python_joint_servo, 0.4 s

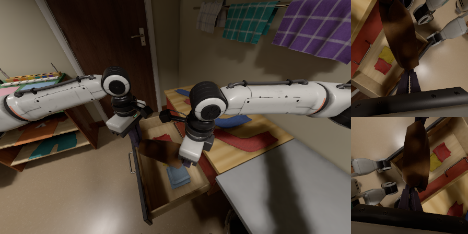R joints 94 26 -90 119 92 -86 25, 352 -43 809, 3 7 -100, 92 -38 0, 5. L joints 85 38 -80 108 89 -98 -43, 429 146 809, 0 0 -100, -93 38 0, 5. Torso joints 221. Base. Head 0 42. Camera 154 0 1197, 74 0 -67, 0 -100 0
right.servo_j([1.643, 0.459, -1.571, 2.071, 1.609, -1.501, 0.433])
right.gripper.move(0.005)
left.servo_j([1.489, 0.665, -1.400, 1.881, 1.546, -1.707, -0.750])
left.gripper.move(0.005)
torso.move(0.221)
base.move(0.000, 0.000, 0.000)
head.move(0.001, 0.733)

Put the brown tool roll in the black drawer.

right.servo_j([1.589, 0.408, -1.609, 2.072, 1.520, -1.447, 0.645])
right.gripper.move(0.004)
left.servo_j([1.454, 0.637, -1.440, 1.806, 1.476, -1.675, -0.957])
left.gripper.move(0.000)
head.move(0.004, 0.734)
